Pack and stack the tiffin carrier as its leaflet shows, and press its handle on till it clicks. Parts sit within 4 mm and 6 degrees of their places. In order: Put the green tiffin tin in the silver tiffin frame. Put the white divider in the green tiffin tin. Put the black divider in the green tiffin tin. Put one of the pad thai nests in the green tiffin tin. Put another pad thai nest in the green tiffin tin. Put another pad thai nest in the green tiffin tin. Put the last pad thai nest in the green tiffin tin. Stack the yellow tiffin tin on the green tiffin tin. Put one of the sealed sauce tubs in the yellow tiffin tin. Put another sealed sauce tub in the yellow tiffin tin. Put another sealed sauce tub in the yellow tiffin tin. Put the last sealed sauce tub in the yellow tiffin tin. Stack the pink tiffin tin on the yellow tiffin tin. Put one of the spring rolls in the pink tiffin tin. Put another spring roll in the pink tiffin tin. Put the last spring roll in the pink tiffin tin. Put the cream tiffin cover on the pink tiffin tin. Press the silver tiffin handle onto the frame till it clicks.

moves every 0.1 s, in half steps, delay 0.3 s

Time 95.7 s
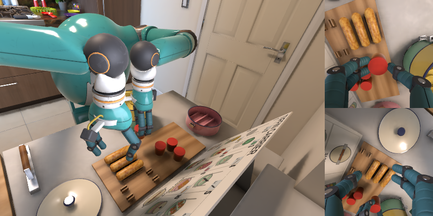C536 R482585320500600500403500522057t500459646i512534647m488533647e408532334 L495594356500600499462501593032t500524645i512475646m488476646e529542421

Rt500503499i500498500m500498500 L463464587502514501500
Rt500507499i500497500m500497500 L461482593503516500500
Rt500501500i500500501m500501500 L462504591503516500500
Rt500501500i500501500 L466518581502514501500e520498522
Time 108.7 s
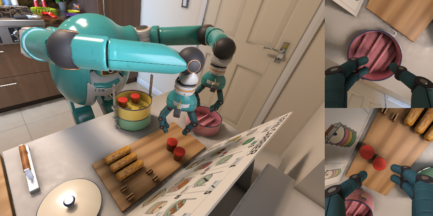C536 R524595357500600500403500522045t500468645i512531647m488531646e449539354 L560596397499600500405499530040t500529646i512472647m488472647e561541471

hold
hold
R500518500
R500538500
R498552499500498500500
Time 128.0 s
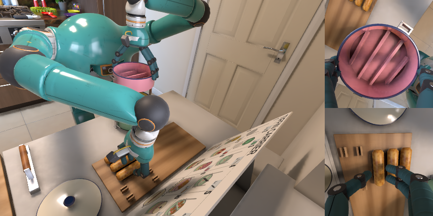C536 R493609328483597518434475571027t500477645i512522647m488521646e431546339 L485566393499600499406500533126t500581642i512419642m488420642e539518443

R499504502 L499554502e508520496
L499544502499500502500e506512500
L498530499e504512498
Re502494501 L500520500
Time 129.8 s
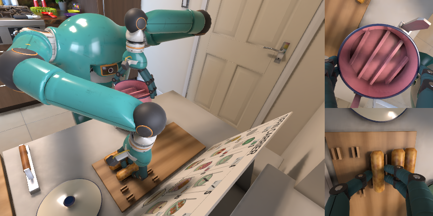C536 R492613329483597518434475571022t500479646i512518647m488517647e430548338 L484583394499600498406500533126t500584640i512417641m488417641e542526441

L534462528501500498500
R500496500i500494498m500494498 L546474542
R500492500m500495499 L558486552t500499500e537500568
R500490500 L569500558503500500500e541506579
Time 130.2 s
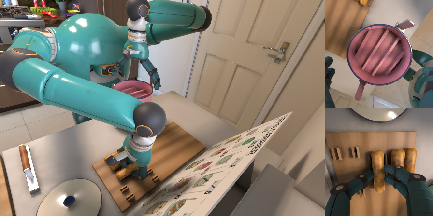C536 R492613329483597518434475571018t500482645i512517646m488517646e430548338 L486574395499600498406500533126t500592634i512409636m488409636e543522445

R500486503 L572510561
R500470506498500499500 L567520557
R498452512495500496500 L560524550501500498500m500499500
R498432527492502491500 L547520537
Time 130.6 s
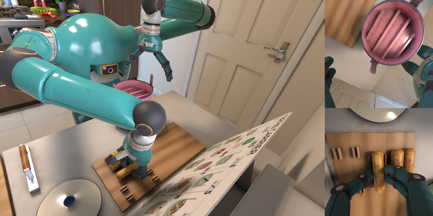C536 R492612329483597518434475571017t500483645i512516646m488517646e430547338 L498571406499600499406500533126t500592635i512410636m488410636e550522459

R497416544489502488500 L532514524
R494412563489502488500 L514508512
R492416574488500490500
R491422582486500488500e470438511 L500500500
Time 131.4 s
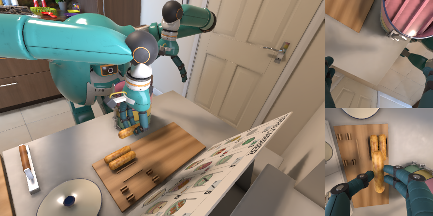C536 R490584347495600505433493574017t500483645i512516646m488516646e418528338 L512576418500600499406500533126t500591635i512410636m488409636e558528477

R491474607488500490500
R491486607491500489500
R491496600491502489500e524464531
R492504577492502494500e524468531
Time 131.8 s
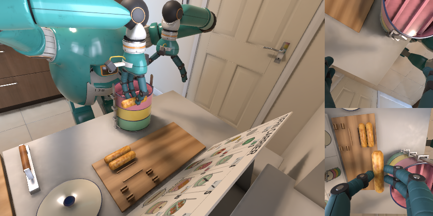C536 R488574364503600496434505575017t500483645i512516646m488516646e416519342 L512576418500600499406500533126t500591635i512410636m488409636e558528476

R496506551495500496500e519482521
R498504524
R499500507
hold
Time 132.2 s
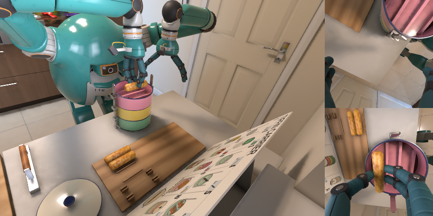C536 R486572388511598487435518574017t500483645i512516646m488516646e421511349 L512576418500600499406500533126t500591635i512410636m488409636e558528476

hold
R505512494
R510526488498502499500
R513536485
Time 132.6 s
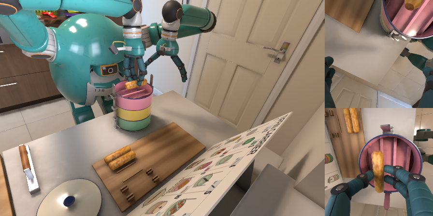C536 R486573391512598486435518574017t500483645i512516646m488516646e422510350 L512576418500600499406500533126t500591635i512410636m488409636e558528476

R511540483
R506538490
R503532497i500495499m500494498
R500526500
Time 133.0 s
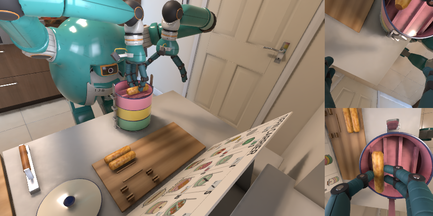C536 R488578388512598485436519575017t500483645i512516646m488516646e423513349 L512576418500600499406500533126t500591635i512410636m488409636e558528476

R500520500
R500510500
hold
R500502500
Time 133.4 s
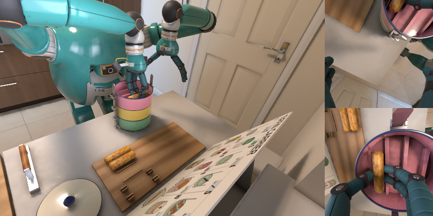C536 R488585387512598485436519574016t500483645i512516646m488516646e425516347 L512576418500600499406500533126t500591635i512410636m488409636e558528476

hold
Rt500505499i500497500m500496499
Rt500502500i500499500m500499500
Rt500499500i500501500m500501500
Rt500498499i500503500m500503500
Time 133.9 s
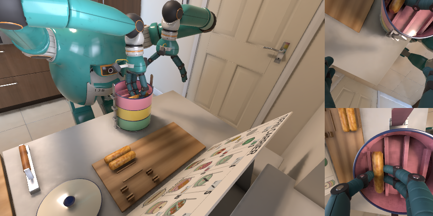C536 R488586387512598485436519574016t500483645i512516646m488516646e425517347 L512576418500600499406500533126t500591635i512410636m488409636e558528476

R500500500i500503500
R500488500
R501474498
R500460494502500501500t500499501i500503501m500502501
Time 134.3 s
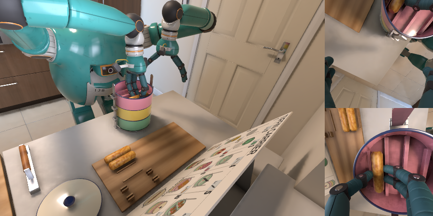C536 R488586387512598485436519574019t500480645i512516646m488516646e425517347 L512576418500600499406500533126t500591635i512410636m488409636e558528476

R499452489505500504500m500502501
R500456469506500505500t500498501
R499466449508500506500m500502500
R498482431511500509500i500501500e471512481
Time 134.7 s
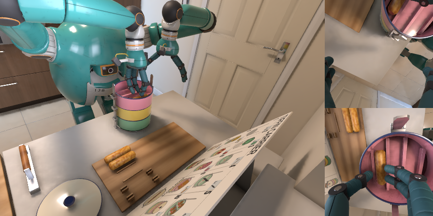C536 R488581387512598486436519575022t500480644i512519646m488519646e424515348 L512576418500600499406500533126t500591635i512410636m488409636e558528476

R499496418512498510500m500501500e474520478
R499518408512498513500e479532475
R498536407512500513500
R499552408512500513500
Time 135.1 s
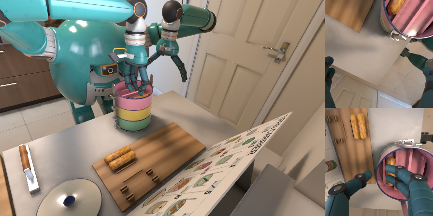C536 R488573375506600493435509575026t500478645i512521647m488521646e419516345 L512576418500600499406500533126t500591635i512410636m488409636e558528476

R498560412514498512500
R498568415515498513500
R500572419514498514500
R499572426512498513500
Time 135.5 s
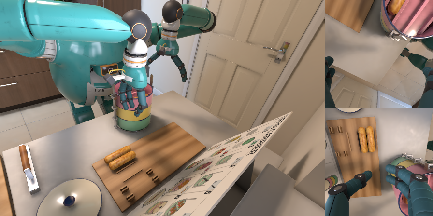C536 R488581356497600504434495575026t500478645i512521647m488521647e416524340 L512576418500600499406500533126t500591635i512410636m488409636e558528476

R500568435511498512500
R499552452508500509500
R500536469506500505500
R500518484
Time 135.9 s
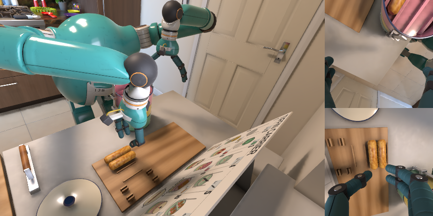C536 R488596339487598515434480572026t500478645i512521647m488521647e420535337 L513576418500600499406500533126t500591635i512410636m488409636e558528476

hold
hold
hold
R493514505t500499500i500501500m500501500
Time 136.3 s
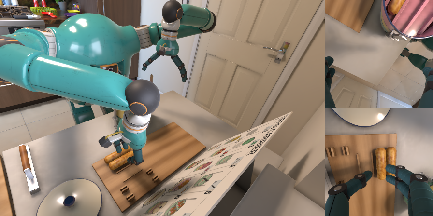C536 R488603333483597519435475571026t500478645i512521647m488521647e424542337 L512576418500600499406500533126t500591635i512410636m488409636e558528476

R488528511
R487538512
R490540512
R492536509
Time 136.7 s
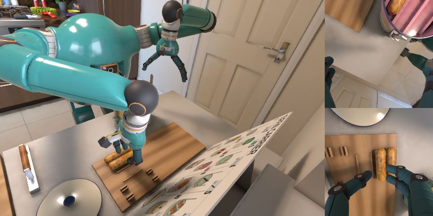C536 R487604334484597519435475571026t500478645i512521647m488521647e423542336 L512576418500600499406500533126t500591635i512410636m488409636e558528476

R495526506
R497512503
hold
hold
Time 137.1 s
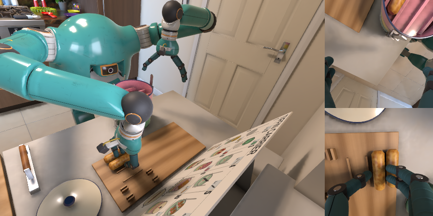C536 R485612336483597519435475572028t500477645i512522647m488522647e421545335 L512576418500600499406500533126t500591635i512410636m488409636e558528476

R499506502t500503500i500496500m500496500
R499508502t500504500i500495500m500495500
Ri500495500m500495500
Rt500501501i500495500m500495500
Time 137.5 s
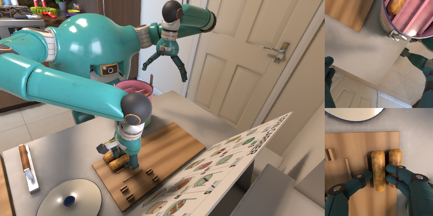C536 R485613337484597518435476572027t500478645i512522647m488522647e420545335 L512576418500600499406500533126t500591635i512410636m488409636e558528476

Rt500501500i500498499m500498499
Rt500504498i500496498m500496498
Rt500508498i500495498m500495498
hold
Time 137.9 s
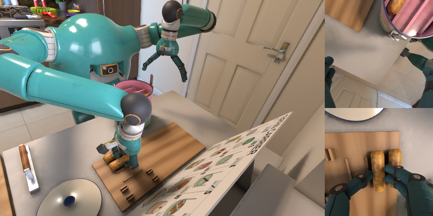C536 R485613337484597518435476572021t500480645i512518647m488518647e420545335 L512576418500600499406500533126t500591635i512410636m488409636e558528476

Rt500507498i500495498m500495498
hold
R500500500e506492502
R500494500i500495499m500495499
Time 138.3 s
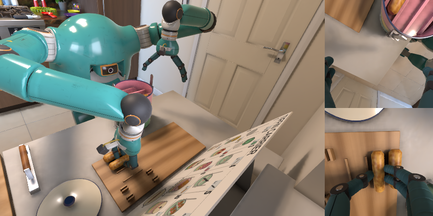C536 R485613337484597518435475572018t500482645i512517646m488517646e420546335 L512576418500600499406500533126t500591635i512410636m488409636e558528476

R500490500
R499486502
R499470504
R501452508
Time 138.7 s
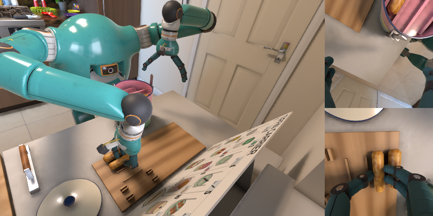C536 R484613337483597519435475572017t500483644i512517646m488517646e421544335 L512576418500600499406500533126t500591635i512410636m488409636e558528476

R502428523
R499412538502502501500
R498406556
R499412567
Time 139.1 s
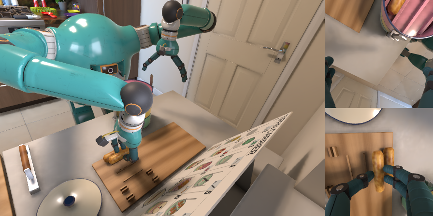C536 R484605338484597519435475572016t500483644i512516646m488516646e420542335 L512576418500600499406500533126t500591635i512410636m488409636e558528476

R499418575502502501500
R500422581
R498432590e509456521
R497442597502500501500e512456523
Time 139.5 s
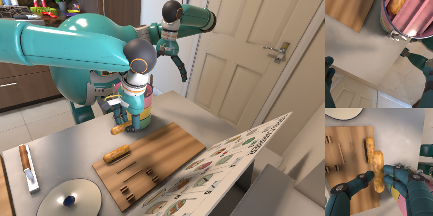C536 R484586351484597519436475572016t500483644i512516646m488516646e419532337 L512576418500600499406500533126t500591635i512410636m488409636e558528476

R495460603503502503500
R495476605
R493492604
R491502597
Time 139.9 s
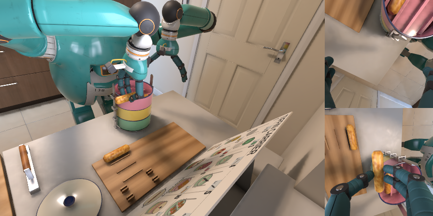C536 R483572370483597519436474573016t500483644i512516646m488516646e420523341 L512576418500600499406500533126t500591635i512410636m488409636e558528476

R491508576503502500500
R494510550
R498508524
R499502507
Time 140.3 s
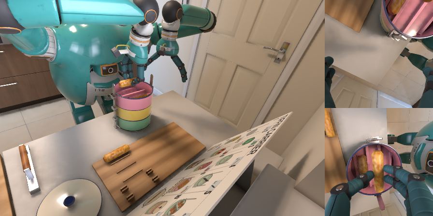C536 R481571392482596520437473573016t500483644i512516646m488516646e424519345 L512576418500600500406500533126t500591635i512410636m488409636e558528476

hold
hold
R495512506
R490524512
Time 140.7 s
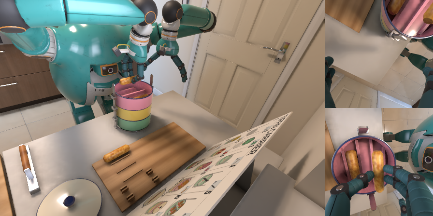C536 R481572396483596521438473573016t500483644i512516646m488516646e426518347 L512576418500600499406500533126t500591635i512410636m488409636e558528476

R488534514
R488538514e500506497
R492536509
R497530503500498500500
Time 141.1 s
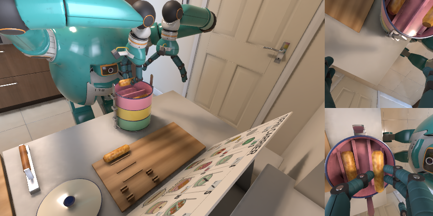C536 R479575398482596521438473573016t500483644i512516646m488516646e426519346 L512576418500600499406500533126t500591635i512410636m488409636e558528476

R500526500
R500520500
R500510500
hold
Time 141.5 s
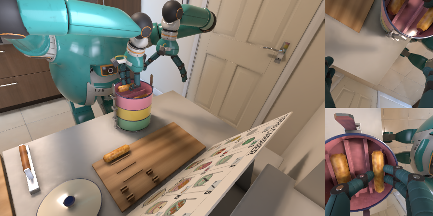C536 R478583400482596521437472573016t500483644i512516646m488516646e426521345 L512576418500600499406500533126t500591635i512410636m488409636e558528476

hold
Ri500496499m500496499
Rt500502500i500499500m500499500
Rt500499500i500501500m500501500
R500498500t500498500i500502500m500502500
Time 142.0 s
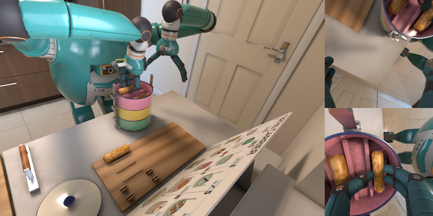C536 R478585399482596521437472573016t500483644i512516646m488516646e427522345 L512576418500600499406500533126t500591635i512410636m488409636e558528476

R500486500t500498500i500502500m500502500
R501472498i500503500m500503500
R502458494498500499500t500498500
R503450484i500502500m500502500
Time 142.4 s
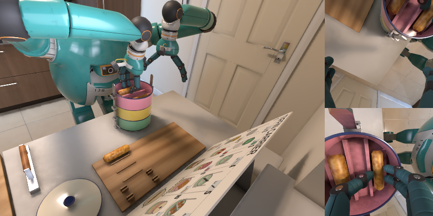C536 R478584399482596521437472573019t500481645i512518646m488518646e427522345 L512576418500600499406500533126t500591635i512410636m488409636e558528476

R504452461495500496500t500498501
R505462439494500495500
R507474414492498494500
R510488398490498494500
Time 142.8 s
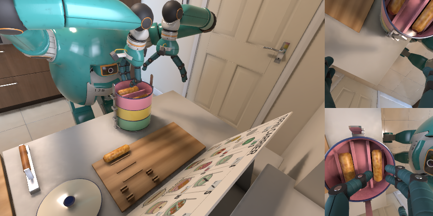C536 R478575397483596520437474573024t500479645i512520646m488520646e425519346 L512576418500600499406500533126t500591635i512410636m488409636e558528476

R507508399490500494500
R505526405491500492500e470514483
R501546409491498492500
R498562412491498492500
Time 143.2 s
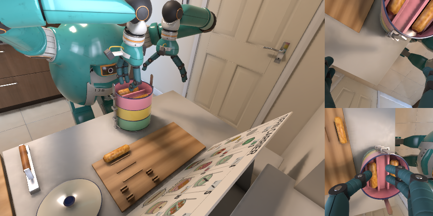C536 R480571378488598514435481574026t500478646i512521646m488521646e419519343 L512576418500600499406500533126t500591635i512410636m488409636e558528476

R496574418490498494500
R495578422489498491500
R494580432489498491500
R492578441491498492500
